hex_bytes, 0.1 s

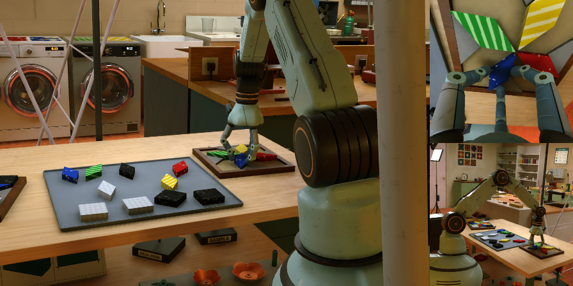R 95 428 1318, 0 100 -2, 100 0 -3, 40, tips 0 -30 147, 24 14 146, -23 12 146. Base. Camera 1314, 1 29 96, 100 -4 0

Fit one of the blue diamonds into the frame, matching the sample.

800800800800800800D3B800800800800800800800800800800800800
